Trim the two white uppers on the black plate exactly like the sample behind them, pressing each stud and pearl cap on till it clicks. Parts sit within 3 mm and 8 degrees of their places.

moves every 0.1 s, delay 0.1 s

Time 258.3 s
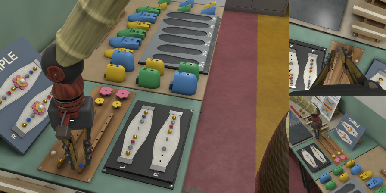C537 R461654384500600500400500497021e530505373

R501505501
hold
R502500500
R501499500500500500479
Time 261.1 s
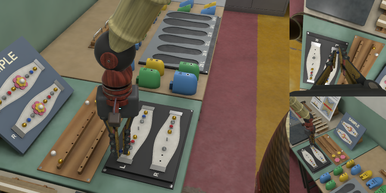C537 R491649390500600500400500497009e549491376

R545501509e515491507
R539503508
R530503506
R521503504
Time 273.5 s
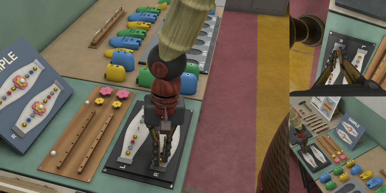C537 R512657389499600496400499498008e552492380

R501508500
R501505500
R501502500
R501499500
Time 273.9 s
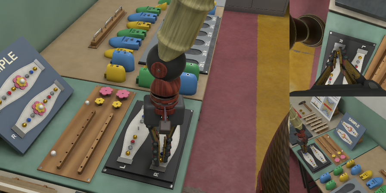C537 R512657389500600496400499498008e552492380

R501498500
R501497500
hold
hold
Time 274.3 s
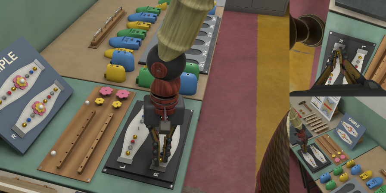C537 R512657389499600496400499498008e552491379

R501497500500500500513
hold
hold
hold
hold
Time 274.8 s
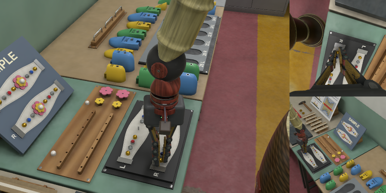C537 R512657389499600496400499498008e552491379

hold
hold
hold
R501497501
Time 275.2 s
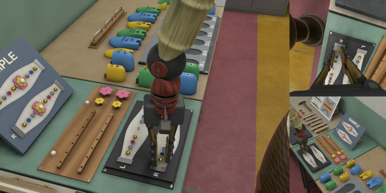C537 R512657389499600496400499498021e553491379

R501493501
R501489501
R501485501
R498484505500499500500
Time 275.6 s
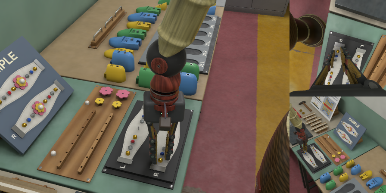C537 R512654389499600496400499498021e554489379

R494486511
R489491520500498500529
R485496528501498500500
R481498535501497500500
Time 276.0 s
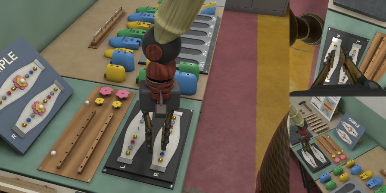C537 R509650395499600496400499496021e556487380

R478498541501497500500
R476498545501496500500
R475498547501496501500
R474498547501496501500
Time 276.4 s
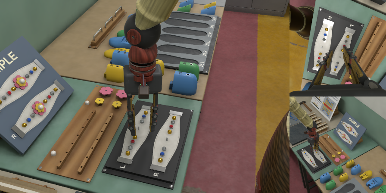C537 R497650415500600497400499490048e551493391

R474498547502496500500
R474498546502496500500
R474499546502496501500
R475498546502496501500
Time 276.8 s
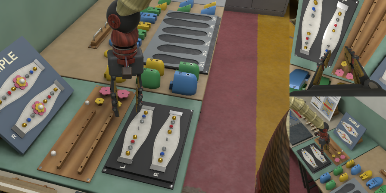C537 R488650432500600497401500485050e547498398

R474498546502496501500
R475498545501497500500
R476500542501497500500
R479502537502497501500
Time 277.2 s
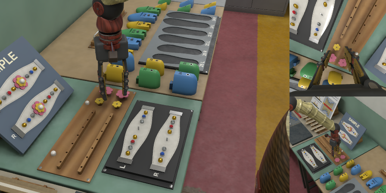C537 R477650452500600498402500480050e541507408

R483503530502497501500
R488503521
R492502513501499501500
R497501506
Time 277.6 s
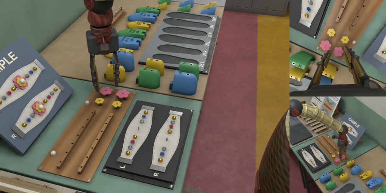C537 R470652464500600499403500477050e538515415

R499499502
hold
hold
hold
hold
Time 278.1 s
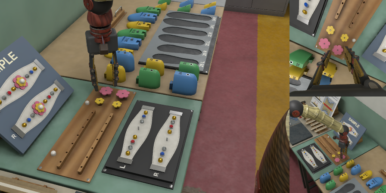C537 R469653465500600500403500477050e537517416

R500497497
hold
hold
hold
hold
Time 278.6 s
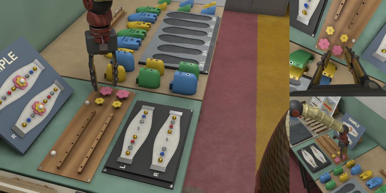C537 R469652465500600500403499477050e537516415

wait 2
R501503499
R502507499
R502509498
R501507499
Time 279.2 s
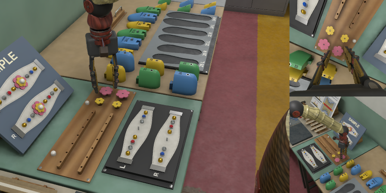C537 R470655465500600500403500477050e536518416

R501505499
R501502499
hold
R501498499500500500483
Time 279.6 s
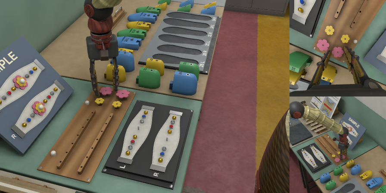C537 R470657465500600500403500477050e536519416

hold
hold
hold
hold
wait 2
